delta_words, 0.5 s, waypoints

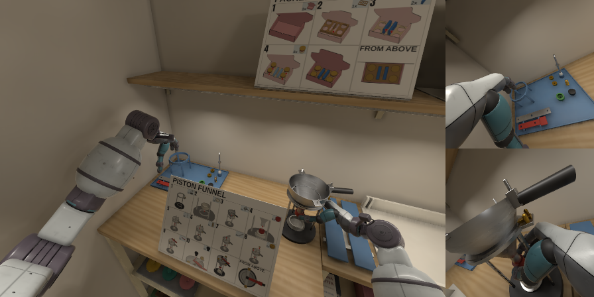R 326 602 476, -86 47 19, 22 0 98, 27, tips 22 34 153, 30 84 155, 6 81 154. L -254 469 670, -7 100 0, -13 -1 -99, 119, tips 22 30 142, 30 -146 143, 5 -146 144. Base. Camera 695, 0 52 85, 100 0 0

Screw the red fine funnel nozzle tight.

R right 2 up 1 away 1 ccw 9 close 15t500513497i500489498m500498499 L up 1 tipaway 0t499500500i500500500m500500500 B500500500
